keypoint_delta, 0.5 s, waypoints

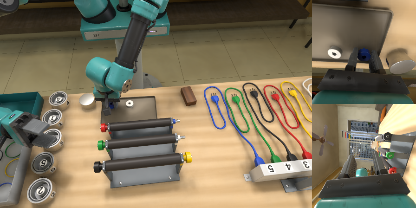R -297 504 235, 95 -11 -30, 3 97 -26, 44. L -175 683 467, 0 100 0, -100 0 3, 31. Camera 714, 1 83 56, 100 -2 0

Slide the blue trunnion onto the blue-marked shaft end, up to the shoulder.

R500500500500500500500500500 L500511500484500502515500498
